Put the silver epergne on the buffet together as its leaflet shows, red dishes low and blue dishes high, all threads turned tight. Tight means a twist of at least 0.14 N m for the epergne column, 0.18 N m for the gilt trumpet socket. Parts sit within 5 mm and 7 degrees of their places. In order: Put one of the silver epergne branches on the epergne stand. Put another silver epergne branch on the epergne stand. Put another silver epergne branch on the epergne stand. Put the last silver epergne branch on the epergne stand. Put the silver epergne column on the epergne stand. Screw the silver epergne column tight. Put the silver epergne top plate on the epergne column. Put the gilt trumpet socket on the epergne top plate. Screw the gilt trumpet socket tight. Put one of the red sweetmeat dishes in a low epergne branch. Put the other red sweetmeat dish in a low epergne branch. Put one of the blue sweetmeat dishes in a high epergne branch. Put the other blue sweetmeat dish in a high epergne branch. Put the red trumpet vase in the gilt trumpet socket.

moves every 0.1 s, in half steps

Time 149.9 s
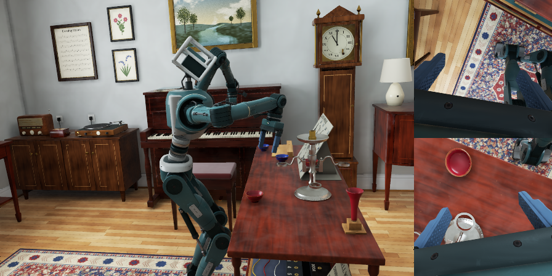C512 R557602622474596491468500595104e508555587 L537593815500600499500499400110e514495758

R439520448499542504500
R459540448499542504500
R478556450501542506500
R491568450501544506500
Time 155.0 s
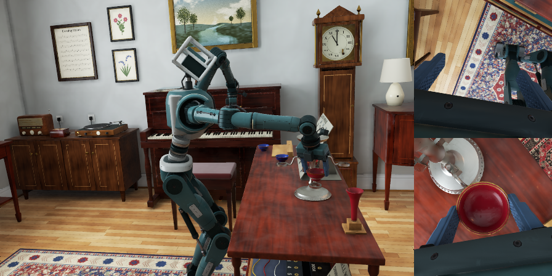C512 R600617578523594526575500434074e518559592 L537593815500600500500500400110e514495758

R498502499
R498510499503500500500
R497516500504500498500
R497518500505500496500
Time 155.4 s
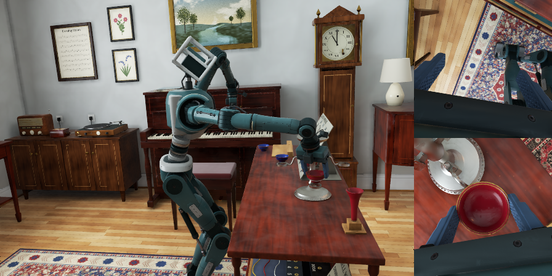C512 R600619578523593527575501434074e518560592 L537593815500600500500500400110e514495758

R496518499
R498516499503500500500
R500516500
R499516502
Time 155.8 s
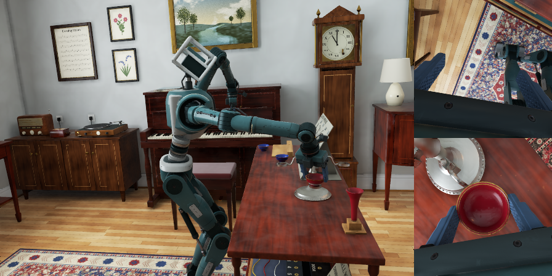C512 R599623578524593529575501434074e518561592 L537593815500600500500500400110e514495758

R499514502
R500510500
hold
hold
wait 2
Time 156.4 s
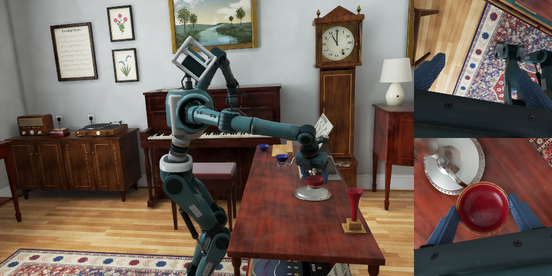C512 R599624578524593529575501434074e518562592 L537593815500600500500500400110e514495758

R499500502500500500516
hold
hold
hold
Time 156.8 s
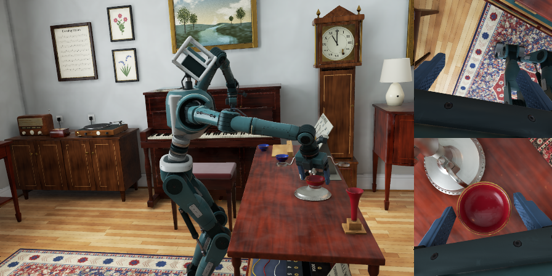C512 R599624578524593529575501434090e518562591 L537593815500600500500500400110e514495758

R498488496
R493466489e492482497 Le500500500
R491438493500498500514
R493410502500492500500
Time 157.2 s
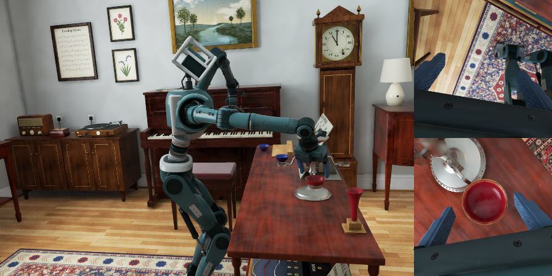C512 R598615577524593530576501435096e516559591 L537593815500600500500500400110e514495758

R496390512500486500500
R498380519500482500500
R498378522500482500500
R500378526499482502500
